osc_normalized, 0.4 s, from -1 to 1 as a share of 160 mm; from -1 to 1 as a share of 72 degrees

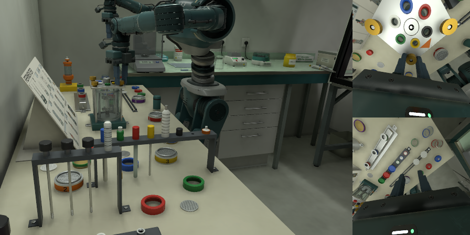R 359 -417 330, 0 0 -100, -53 -85 0, 34. L 390 147 196, 0 0 -100, -85 -53 0, 26. Base. Camera 569 1323 449, -32 -89 -32, -95 32 5

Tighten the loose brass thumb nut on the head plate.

[0.000, 0.000, 0.000, 0.000, 0.000, 0.000, 0.38, -0.001, -0.002, -0.001, 0.000, 0.000, 0.002, 0.26, 0.000, 0.000, 0.000]
